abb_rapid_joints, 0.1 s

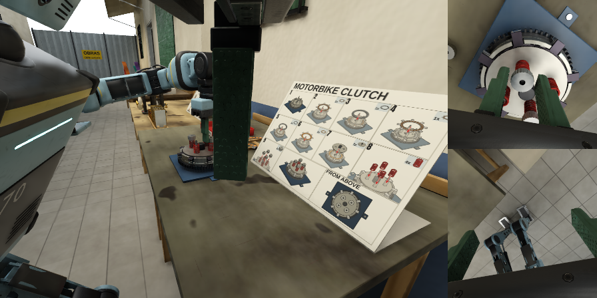R joints 159 65 -90 111 -61 115 -107, 398 -338 253, 0 0 -100, -35 -94 0, 110. L joints 128 48 -82 109 98 -101 6, 487 226 100, 0 0 -100, -83 -56 0, 32. Torso joints 335. Base. Camera 389 -398 307, 21 91 -36, 98 -22 1
T_ROB_R: MoveAbsJ [159.1,64.6,-90.1,110.9,-61.4,114.6,-106.6], vmax, fine, tool0;
T_ROB_R: g_MoveTo 110.0;
T_ROB_L: MoveAbsJ [128.3,47.6,-82.2,108.6,98.2,-100.6,6.0], vmax, fine, tool0;
T_ROB_L: g_MoveTo 31.8;
Set_torso [335.4];
Set_base [0.0,0.0,0.0];

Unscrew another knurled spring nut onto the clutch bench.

T_ROB_R: MoveAbsJ [159.1,64.6,-90.2,111.0,-61.4,114.5,-106.6], vmax, fine, tool0;
T_ROB_L: MoveAbsJ [127.1,47.6,-80.7,108.6,97.8,-101.3,-21.7], vmax, fine, tool0;
T_ROB_L: g_MoveTo 31.3;
